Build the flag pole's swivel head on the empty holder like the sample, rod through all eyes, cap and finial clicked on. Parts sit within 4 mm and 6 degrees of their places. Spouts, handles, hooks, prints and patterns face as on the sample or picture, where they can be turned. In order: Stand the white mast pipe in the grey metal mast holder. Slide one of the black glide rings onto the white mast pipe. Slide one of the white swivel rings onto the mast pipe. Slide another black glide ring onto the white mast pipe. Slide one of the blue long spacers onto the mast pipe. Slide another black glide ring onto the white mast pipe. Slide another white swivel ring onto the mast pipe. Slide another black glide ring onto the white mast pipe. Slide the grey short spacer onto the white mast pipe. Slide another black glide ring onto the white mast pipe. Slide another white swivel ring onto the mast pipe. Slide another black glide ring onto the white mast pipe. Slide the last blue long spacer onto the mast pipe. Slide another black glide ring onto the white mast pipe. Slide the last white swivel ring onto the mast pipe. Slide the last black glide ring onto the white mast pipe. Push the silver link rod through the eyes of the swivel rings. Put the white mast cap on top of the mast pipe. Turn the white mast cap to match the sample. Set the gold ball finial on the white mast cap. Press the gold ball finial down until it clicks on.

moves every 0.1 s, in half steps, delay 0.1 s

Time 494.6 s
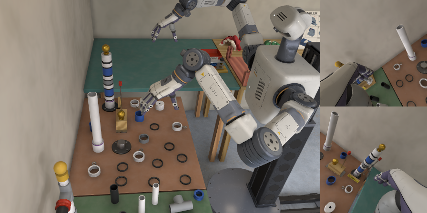C537 R514650588500600500400500491096t515488623i521606624m504606625r487607622l472604602e609608634 L507650443500600500600500509096t515512623i521394624m504394625r487393622l472396602e578643390

hold
B500500504
B500500513
B500500526
B500500539
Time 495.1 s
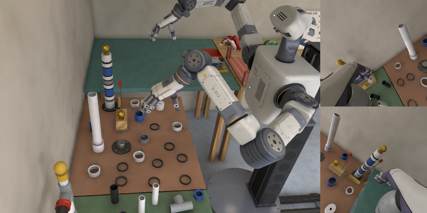C537 R511650583500600500401500487096t515488623i521606624m504606625r487607622l472604602e604608632 L509650438500600500599500513096t515512623i521394624m504394625r487393622l472396602e583643387

B500500550
B500500559
B500500567
B500500573
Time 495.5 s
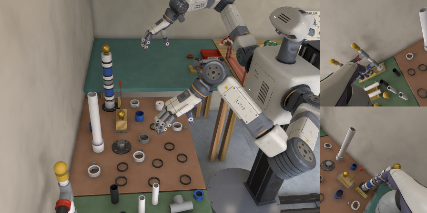C537 R500650558500600500405500470096t515488623i521606624m504606625r487607622l472604602e583608623 L524650415500600500595500530096t515512623i521394624m504394625r487393622l472396602e605643378

B500500575
B500500575
B500500573
B500500569
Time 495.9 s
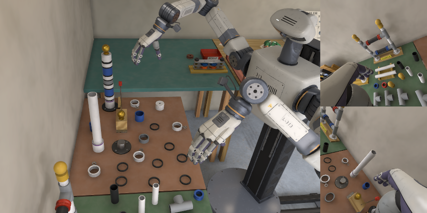C537 R493650523500600500414500449096t515488623i521606624m504606625r487607622l472604602e559608605 L548650389500600500586500551096t515512623i521394624m504394625r487393622l472396602e636643371

B500500563
B500500553
B500500544
B500500532
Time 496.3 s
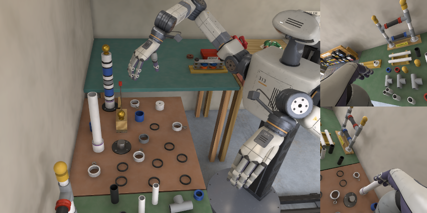C537 R493650497500600500424500435096t515488623i521606624m504606625r487607622l472604602e545608589 L570650374500600500576500565096t515512623i521394624m504394625r487393622l472396602e659643371

B500500519
hold
hold
B500500500
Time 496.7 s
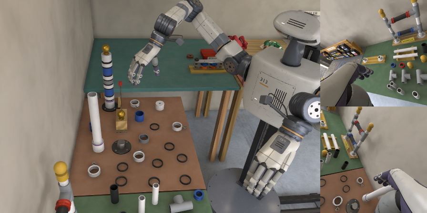C537 R493650492500600500426500433096t515488623i521606624m504606625r487607622l472604602e542608585 L575650371500600500574500567096t515512623i521394624m504394625r487393622l472396602e664643372

hold
R498498502
R493496509500502500500
R488494518498506500500
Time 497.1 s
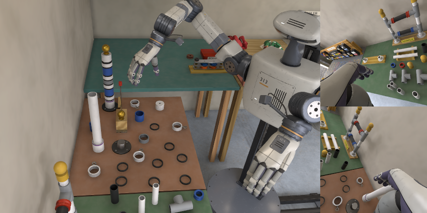C537 R493650492500600500426500433096t515488623i521606624m504606625r487607622l472604602e542608586 L575650371500600500574500567096t515512623i521394624m504394625r487393622l472396602e664643372

R485492526496508501500e510506515
R482490533494510501500e513506521
R479488537494510499500e513510523
R475488544494512499500e511514525
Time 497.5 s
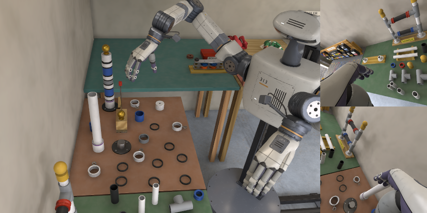C537 R489647499500600496421498438096t515488623i521606624m504606625r487607622l472604602e544610590 L575650371500600500574500567096t515512623i521394624m504394625r487393622l472396602e664643372

R472488548494512499500e514518528
R471488554492514499500e514522530
R471492558490514497500e516526532
R472494560490514497500e514530532
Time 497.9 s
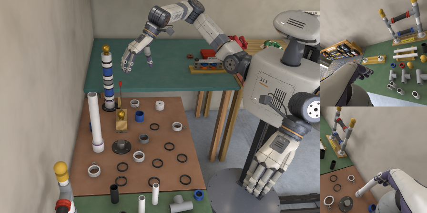C537 R484646508501600491416495445096t515488623i521606624m504606625r487607622l472604602e547614596 L575650371500600500574500567096t515512623i521394624m504394625r487393622l472396602e664643372

R472498560489514495500e514534532
R472502562487516496500e512538531
R472508560487514494500e510542529
R473510558487512494500
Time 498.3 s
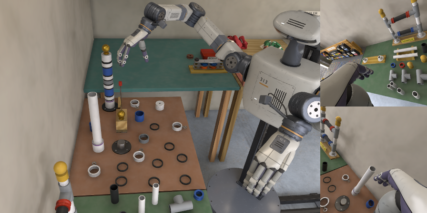C537 R478646520503598482411494455096t515488623i521606624m504606625r487607622l472604602e549622602 L575650371500600500574500567096t515512623i521394624m504394625r487393622l472396602e664643372

R474516552487512492500
R476520546487510492500e501550520
R479524537487508492500e496552515
R480526529487506490500e491554509
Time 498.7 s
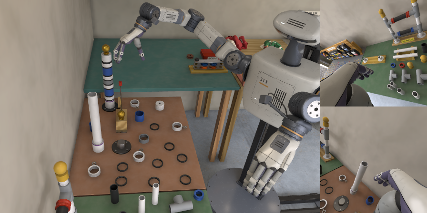C537 R473649529507596472408495461096t515488623i521606624m504606625r487607622l472604602e549632606 L575650371500600500574500567096t515512623i521394624m504394625r487393622l472396602e664643372

R479528521487504490500e486556504
R479528511487502490500e482554498
R482528500489500491500e481546494
R483526492491498491500e478538489
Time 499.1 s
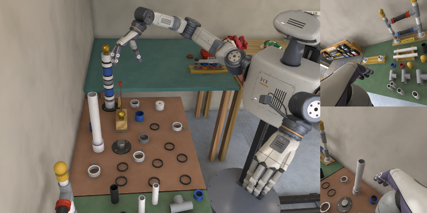C537 R470655531513592463407498463096t515488623i521606624m504606625r487607622l472604602e546642606 L575650371500600500574500567096t515512623i521394624m504394625r487393622l472396602e664643372

R484522484491496491500e474536485
R483518476491494493500e469534482
R484512470493494495500e469524476
R487508465497492496500e468518474
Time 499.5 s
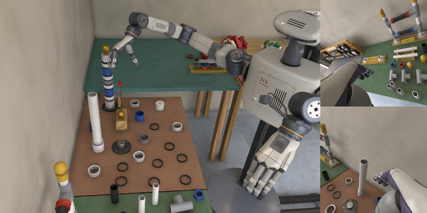C537 R467658527519589458408500460096t515488623i521606624m504606625r487607622l472604602e541649602 L575650371500600500574500567096t515512623i521394624m504394625r487393622l472396602e664643372

R489502463497492496500e468512472
R489496463498492498500e470508468
R489490463500492500500
R491486463502492502500
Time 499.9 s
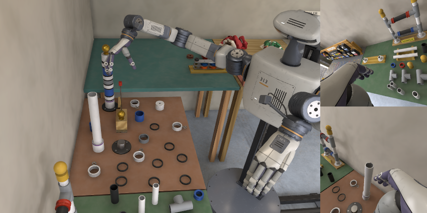C537 R465658520523588458411501455096t515488623i521606624m504606625r487607622l472604602e535651596 L575650371500600500574500567096t515512623i521394624m504394625r487393622l472396602e664642372

R493482465504492501500
R494478467504492501500
R494476471504494503500
R495474474505494505500
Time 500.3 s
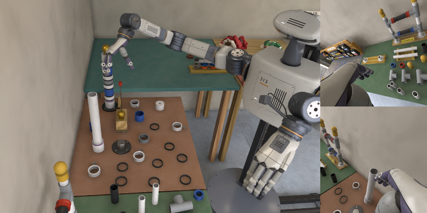C537 R463654513523589462413502450096t515488623i521606624m504606625r487607622l472604602e528653588 L575650371500600500574500567096t515512623i521394624m504394625r487393622l472396602e664642372

R495472480505496505500
R496472482505496505500
R496472486505498505500
R496472488505498505500
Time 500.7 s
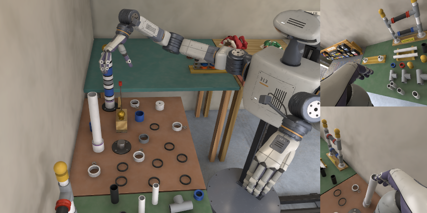C537 R462648510521592466415500448096t515488623i521606624m504606625r487607622l472604602e524652582 L575650371500600500574500567096t515512623i521394624m504394625r487393622l472396602e664642372

R497474492504498503500
R497478496504498503500
R497482496504500503500
R498484498
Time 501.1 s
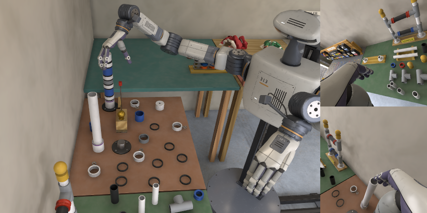C537 R462644509519593469415499447096t515488623i521606624m504606625r487607622l472604602e522651578 L575650371500600500574500567096t515512623i521394624m504394625r487393622l472396602e664642372

R500488498502500502500
R500492498e512466515
R500496498e548394558
Re541408549
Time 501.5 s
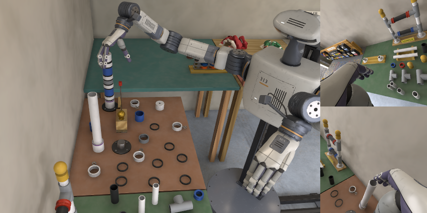C537 R461642507518594470415499447096t515488623i521606624m504606625r487607622l472604602e523645580 L575650371500600500574500567096t515512623i521394624m504394625r487393622l472396602e664642372

hold
hold
hold
R499504504
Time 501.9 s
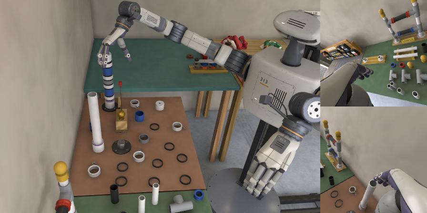C537 R461642508518593469415499447096t515488623i521606624m504606625r487607622l472604602e527637584 L575650371500600500574500567096t515512623i521394624m504394625r487393622l472396602e664643372

hold
Ri501500500m501500500r500484501l500495502
Ri502500500r500456492l502471507
Ri502500500m502500500r502438465l506442491
